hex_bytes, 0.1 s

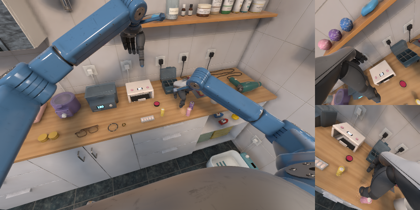R 137 580 607, 1 100 0, -29 0 96, 44, tips 21 22 176, 21 112 178, 9 62 105, -14 57 94, -30 56 85. L -104 318 687, 0 100 0, 28 0 -96, 136, tips 22 15 175, 30 -149 177, 6 -149 178, -18 -150 173, -40 -147 146. Camera 692, 0 72 70, 100 0 0

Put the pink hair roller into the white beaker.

7B17C37FE800800800B658008278008007E08008008008008008008008008008007FF800800800800800000800800800800800800800800800800800800800800800
